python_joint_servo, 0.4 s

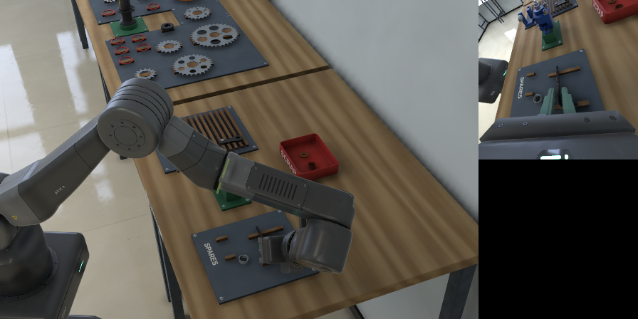R joints 8 58 49 34 107 66, 609 -10 21, -44 60 -67, 89 37 -25, 13. Torso joints 369. Base. Camera 662 -853 941, -9 77 -63, 100 8 -5
arm.servo_j([0.137, 1.021, 0.850, 0.592, 1.872, 1.148])
arm.gripper.move(0.013)
torso.move(0.369)
base.move(0.000, 0.000, 0.000)

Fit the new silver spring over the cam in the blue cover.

arm.servo_j([0.119, 0.893, 0.971, 0.525, 1.703, 0.974])
